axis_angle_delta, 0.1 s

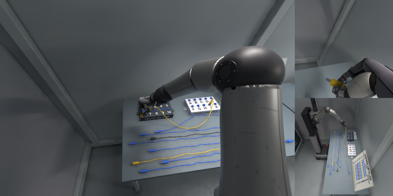R 506 -27 176, -21 18 -96, 80 60 -6, 3, tips 13 28 104, 13 49 106, 5 38 53, -8 35 48. Base. Camera 131 -10 678, 69 -7 -72, -11 -99 0

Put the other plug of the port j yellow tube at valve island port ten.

position: 1.1 -4.9 5.3; rotation: -0.83 -0.52 -0.22 9.1; gripper: 0.0; thumb: 0.1 1.3 -0.4; index: 0.2 -1.3 -0.5; ring: 0.0 0.1 -0.1
base: 0.0 0.0 0.0
